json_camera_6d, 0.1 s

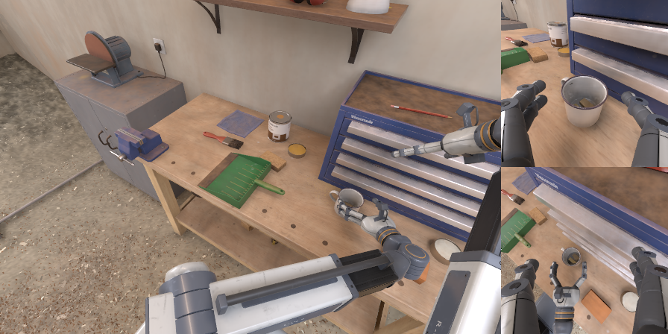R 448 -38 614, -12 13 98, 99 -6 12, 126, tips 0 -75 146, 12 74 147, -12 74 147. L 364 123 803, -11 -44 89, 99 -9 8, 107, tips 0 62 145, 12 -62 147, -12 -62 147. Camera 769, 0 -69 -72
{"right": {"position": [0.448, -0.038, 0.614], "rotation": [-0.077, -0.989, 0.126, 0.990, -0.061, 0.124], "gripper": 0.126, "thumb": [0.000, -0.075, 0.146], "index": [0.012, 0.074, 0.147], "middle": [-0.012, 0.074, 0.147]}, "left": {"position": [0.364, 0.123, 0.803], "rotation": [-0.045, -0.892, -0.449, 0.993, -0.091, 0.082], "gripper": 0.107, "thumb": [0.000, 0.062, 0.145], "index": [0.012, -0.062, 0.147], "middle": [-0.012, -0.062, 0.147]}}

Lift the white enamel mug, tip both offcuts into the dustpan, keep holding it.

{"right": {"position": [0.448, -0.038, 0.614], "rotation": [-0.077, -0.989, 0.126, 0.990, -0.062, 0.124], "gripper": 0.126, "thumb": [0.000, -0.075, 0.146], "index": [0.012, 0.074, 0.147], "middle": [-0.012, 0.074, 0.147]}, "left": {"position": [0.360, 0.135, 0.844], "rotation": [-0.045, -0.893, -0.449, 0.993, -0.091, 0.081], "gripper": 0.098, "thumb": [0.000, 0.058, 0.145], "index": [0.012, -0.058, 0.147], "middle": [-0.012, -0.058, 0.147]}}
